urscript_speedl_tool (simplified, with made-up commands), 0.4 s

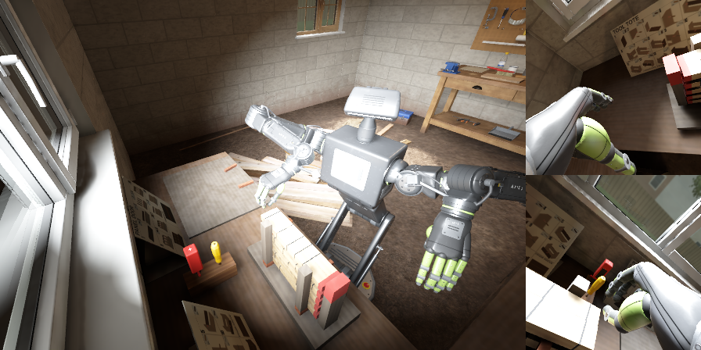R -6 590 635, -31 93 -18, -81 -36 -46, 13, tips 16 34 122, 23 62 124, 6 62 123, -10 41 65, -21 39 58. L 381 535 349, 0 100 0, 55 0 84, 96, tips 15 12 123, 21 -106 124, 4 -106 125, -13 -107 122, -28 -104 102. Base. Camera 896, -2 59 81, 100 3 0

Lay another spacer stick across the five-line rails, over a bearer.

right: speedl(in_tool([-0.255, 0.081, 0.072, 0.09, -0.06, 0.34]), a=5)
right: rq_move(194)
right: set_thumb([-0.003, -0.020, 0.006])
right: set_index([0.003, 0.010, 0.003])
right: set_middle([0.000, 0.010, 0.006])
right: set_ring([0.000, 0.000, 0.000])
right: set_little([0.000, 0.000, 0.000])
left: speedl(in_tool([-0.001, 0.000, 0.000, 0.00, 0.00, 0.00]), a=5)
left: rq_move(0)
left: set_thumb([0.000, 0.000, 0.000])
left: set_index([0.000, 0.000, 0.000])
left: set_middle([0.000, 0.000, 0.000])
left: set_ring([0.000, 0.000, 0.000])
left: set_little([0.000, 0.000, 0.000])
set_base([0.000, 0.000, 0.000])
